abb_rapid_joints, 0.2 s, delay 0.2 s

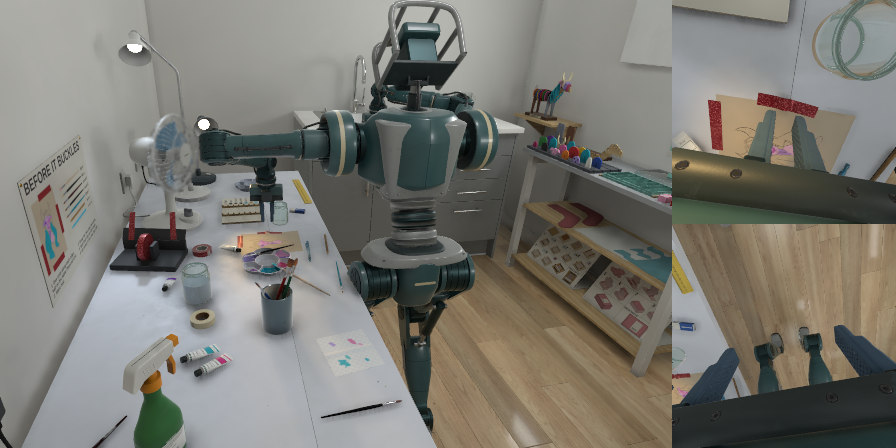R joints 98 20 -85 87 -83 98 -113, 478 -52 266, 0 0 -100, 0 -100 0, 110. L joints 76 91 -101 124 76 -69 30, 301 391 60, 0 0 -100, -10 -99 0, 20. Torso joints 350. Base. Camera -1113 500 685, 88 -22 -42, -23 -97 3
T_ROB_R: MoveAbsJ [98.3,20.3,-85.1,86.5,-82.6,98.2,-112.9], vmax, fine, tool0;
T_ROB_R: g_MoveTo 110.0;
T_ROB_L: MoveAbsJ [76.1,91.0,-100.9,124.2,75.8,-69.4,29.7], vmax, fine, tool0;
T_ROB_L: g_MoveTo 20.4;
Set_torso [349.6];
Set_base [0.0,0.0,0.0];

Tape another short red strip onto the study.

T_ROB_L: MoveAbsJ [76.2,92.8,-100.0,121.6,77.9,-69.5,24.9], vmax, fine, tool0;
Set_base [-0.1,0.0,0.0];
